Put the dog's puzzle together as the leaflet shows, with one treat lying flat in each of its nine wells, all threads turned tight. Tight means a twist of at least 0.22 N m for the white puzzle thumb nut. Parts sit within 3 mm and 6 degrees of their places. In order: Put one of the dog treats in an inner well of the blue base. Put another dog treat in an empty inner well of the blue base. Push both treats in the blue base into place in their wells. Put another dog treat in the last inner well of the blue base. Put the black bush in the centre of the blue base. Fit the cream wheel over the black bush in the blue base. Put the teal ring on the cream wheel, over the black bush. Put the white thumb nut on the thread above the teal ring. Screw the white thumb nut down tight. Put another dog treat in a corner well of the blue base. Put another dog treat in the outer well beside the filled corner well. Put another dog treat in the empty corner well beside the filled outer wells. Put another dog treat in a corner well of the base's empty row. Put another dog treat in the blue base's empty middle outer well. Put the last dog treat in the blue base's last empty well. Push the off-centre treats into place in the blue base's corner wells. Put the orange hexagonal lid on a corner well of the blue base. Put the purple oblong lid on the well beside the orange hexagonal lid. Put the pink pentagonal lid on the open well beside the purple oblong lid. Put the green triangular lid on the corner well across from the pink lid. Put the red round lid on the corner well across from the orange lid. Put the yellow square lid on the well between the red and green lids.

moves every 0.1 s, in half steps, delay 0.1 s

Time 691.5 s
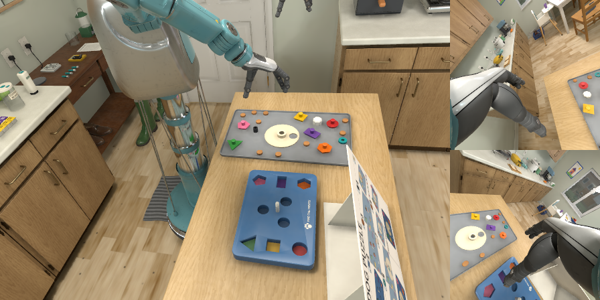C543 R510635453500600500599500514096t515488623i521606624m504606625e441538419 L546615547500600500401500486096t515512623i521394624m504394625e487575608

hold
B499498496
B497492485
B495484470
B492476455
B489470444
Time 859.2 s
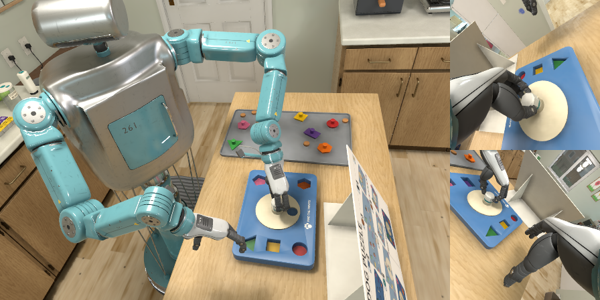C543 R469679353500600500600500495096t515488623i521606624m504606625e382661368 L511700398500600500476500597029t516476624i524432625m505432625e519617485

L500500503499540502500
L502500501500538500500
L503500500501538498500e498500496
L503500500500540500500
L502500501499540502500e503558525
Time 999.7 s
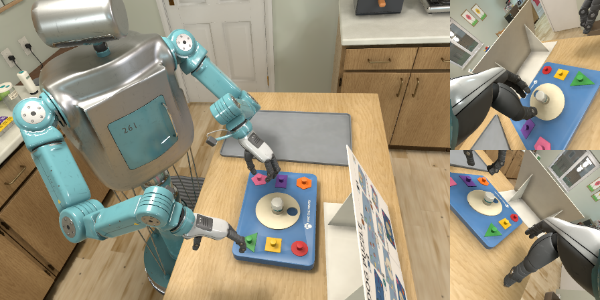C543 R469679353500600500600500495096t515488623i521606624m504606625e382661368 L501676407500600498417502556034t515478625i524429625m507429626e493668482

hold
hold
hold
hold
hold
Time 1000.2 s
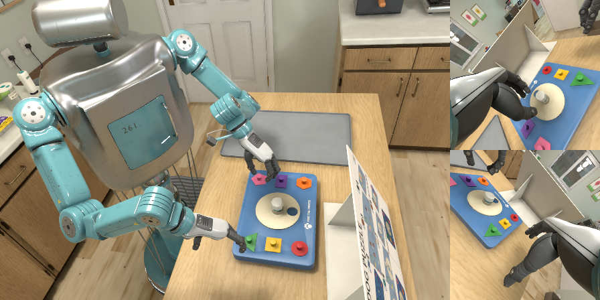C543 R469679353500600500600500495096t515488623i521606624m504606625e382661368 L501676407500600498417502556034t515478625i524429625m507429626e493668482

done
